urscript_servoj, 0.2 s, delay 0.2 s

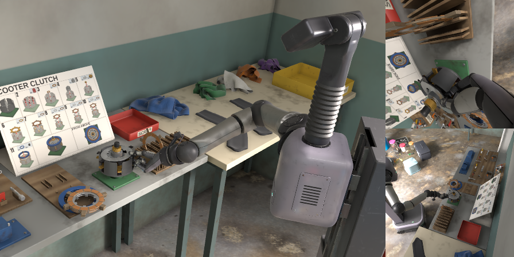R joints 56 69 98 110 -3 42 90, 586 -262 103, 98 -3 20, 20 0 -98, 0, tips 13 36 104, 13 49 104, 5 38 53, -8 36 47. Torso joints 761. Base. Camera 219 1015 919, 12 -88 -47, -98 -18 10
servoj([0.9735, 1.2052, 1.7049, 1.9124, -0.0453, 0.7295, 1.5693])
rq_move(255)
set_thumb([0.013, 0.036, 0.104])
set_index([0.013, 0.049, 0.104])
set_middle([0.005, 0.038, 0.053])
set_ring([-0.008, 0.036, 0.047])
set_torso([0.761])
set_base([0.000, 0.000, 0.0000])

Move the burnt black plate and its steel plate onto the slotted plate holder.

servoj([0.9408, 1.2101, 1.7217, 1.9228, -0.1669, 0.7382, 1.6526])
set_thumb([0.015, 0.054, 0.095])
set_index([0.016, 0.033, 0.098])
set_ring([-0.008, 0.036, 0.046])
set_base([0.000, 0.000, -0.0001])
